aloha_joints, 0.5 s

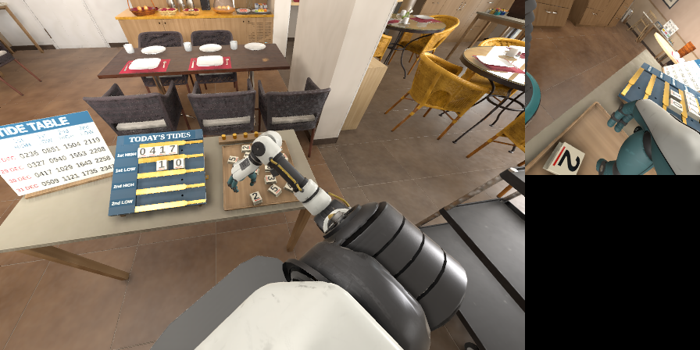R joints 10 32 110 65 -91 -54, 427 -273 77, 6 -2 -100, 32 95 0, 50, tips 15 14 124, 24 79 125, 6 79 125, -10 40 66, -21 39 59. Torso joints 359. Base. Head -40 50. Camera 64 -54 674, 47 -41 -78, -64 -77 2
[0.179, 0.562, 1.911, 1.133, -1.595, -0.947, 0.52, 0.015, 0.014, 0.124, 0.024, 0.079, 0.125, 0.006, 0.079, 0.125, -0.010, 0.040, 0.066, -0.021, 0.039, 0.059, 0.359, 0.000, 0.000, 0.000, -0.698, 0.872]

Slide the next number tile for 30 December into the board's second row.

[0.039, 0.745, 1.923, 1.323, -1.480, -0.988, 0.52, 0.015, 0.013, 0.124, 0.024, 0.079, 0.125, 0.006, 0.079, 0.125, -0.010, 0.040, 0.066, -0.021, 0.039, 0.060, 0.359, 0.000, 0.000, 0.000, -0.695, 0.870]
